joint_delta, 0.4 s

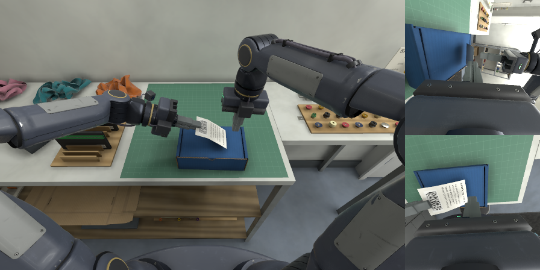R joints -23 21 1 86 -14 79 29, 445 -99 963, 0 9 -100, -3 -100 -9, 0. L joints 27 26 39 105 42 51 -18, 448 18 964, 6 -93 -37, -1 -37 93, 0. Torso joints 367. Base. Head 0 49. Camera 50 0 1378, 66 0 -75, 0 -100 0

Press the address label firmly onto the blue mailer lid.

R501501500498500501498500 L503501499498499503498500 B500500500
